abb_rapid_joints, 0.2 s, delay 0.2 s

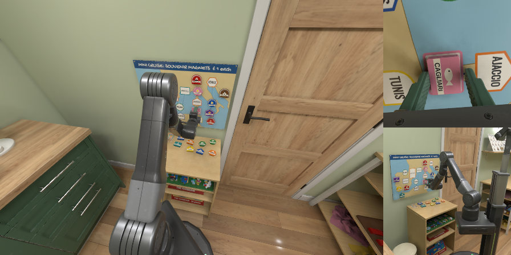R joints 49 52 92 2 -55 -91, 465 -575 247, 63 -77 0, 0 0 100, 48. Torso joints 451. Base. Head -40 40. Camera -104 -57 742, 59 -49 -64, -64 -77 0
MoveAbsJ [48.9,52.3,92.4,2.4,-54.8,-91.4], vmax, fine, tool0;
g_MoveTo 47.8;
Set_torso [450.9];
Set_base [0.0,0.0,0.0];
Set_head [-40.0,39.8];

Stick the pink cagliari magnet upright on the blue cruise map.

MoveAbsJ [48.8,52.4,91.6,2.5,-52.9,-91.4], vmax, fine, tool0;
g_MoveTo 55.8;
Set_base [-0.1,-0.1,0.0];
